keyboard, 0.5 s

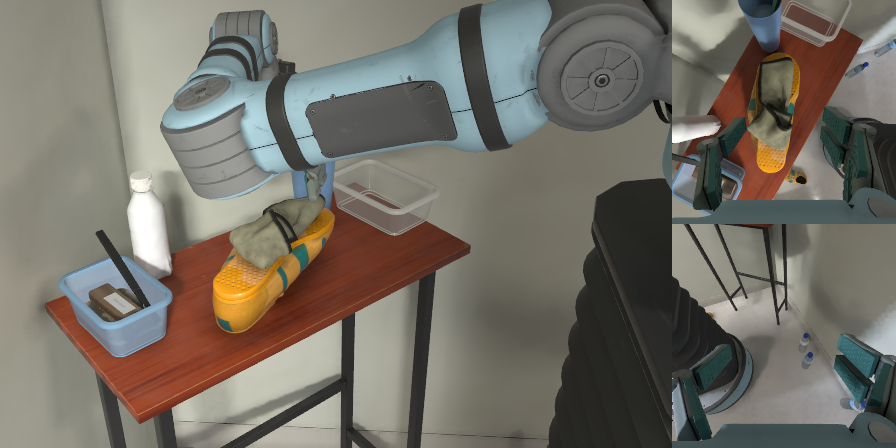R 728 632 854, -71 63 33, 45 4 89, 120. L -73 465 905, 12 92 36, 94 1 -34, 93. Camera 660, 0 51 86, 100 0 0

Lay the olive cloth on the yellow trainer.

L> d26 r42 s17 k1 e1 l1 z3
